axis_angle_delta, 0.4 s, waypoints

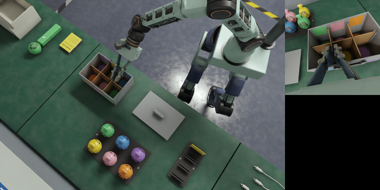R 366 -522 79, 70 -23 -68, -31 -95 0, 11. Base. Camera 724 -253 1083, -30 -11 -95, -34 94 0

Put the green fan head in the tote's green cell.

position: 0.0 0.0 1.2; rotation: 0.49 0.86 0.15 0.4; gripper: 1.6
base: 0.0 0.0 0.0
